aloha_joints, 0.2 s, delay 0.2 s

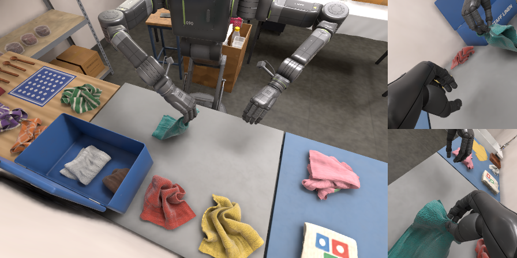R joints 95 11 -92 63 115 -58 -40, 551 68 943, 0 0 -100, 8 100 0, 2, tips 17 42 122, 21 59 126, 4 58 126, -13 52 122, -28 54 109. L joints 105 82 -114 113 90 -18 -4, 493 310 932, 32 -21 -93, -79 49 -38, 22, tips 15 -28 125, 20 -65 125, 4 -66 126, -13 -66 122, -28 -68 109. Torso joints 261. Base. Camera 969 207 1514, -53 -14 -84, -25 97 0
[1.827, 1.436, -1.989, 1.970, 1.573, -0.315, -0.075, 0.23, 0.015, -0.028, 0.125, 0.020, -0.065, 0.125, 0.004, -0.066, 0.126, -0.013, -0.066, 0.122, -0.028, -0.068, 0.109, 1.656, 0.194, -1.606, 1.106, 1.999, -1.020, -0.700, 0.02, 0.017, 0.042, 0.122, 0.021, 0.059, 0.126, 0.004, 0.058, 0.126, -0.013, 0.052, 0.122, -0.028, 0.054, 0.109, 0.261, 0.000, 0.000, 0.000]

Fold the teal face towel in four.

[1.827, 1.436, -1.989, 1.970, 1.574, -0.315, -0.076, 0.24, 0.015, -0.029, 0.125, 0.021, -0.066, 0.125, 0.004, -0.066, 0.126, -0.013, -0.065, 0.122, -0.028, -0.067, 0.109, 1.737, 0.223, -1.586, 1.123, 2.029, -1.109, -0.673, 0.00, 0.018, 0.061, 0.114, 0.020, 0.043, 0.120, 0.005, 0.051, 0.122, -0.013, 0.053, 0.122, -0.028, 0.054, 0.109, 0.261, 0.000, 0.000, 0.000]
